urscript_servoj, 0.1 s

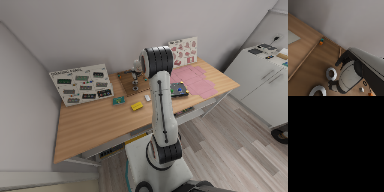R joints 10 31 98 4 16 -14, 747 -91 50, 0 0 -100, 99 -13 0, 42, tips 21 23 176, 22 110 178, 8 62 105, -14 57 93, -30 56 84. Torso joints 471. Base. Camera 12 126 731, 58 -25 -78, -40 -92 0
servoj([0.1735, 0.5472, 1.7135, 0.0715, 0.2749, -0.2410])
rq_move(176)
set_thumb([0.021, 0.023, 0.176])
set_index([0.022, 0.110, 0.178])
set_middle([0.008, 0.062, 0.105])
set_ring([-0.014, 0.057, 0.093])
set_little([-0.030, 0.056, 0.084])
set_torso([0.471])
set_base([0.000, 0.000, 0.0000])

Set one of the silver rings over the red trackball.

servoj([0.1709, 0.5725, 1.7194, 0.0952, 0.2373, -0.2440])
set_base([0.000, 0.000, 0.0002])
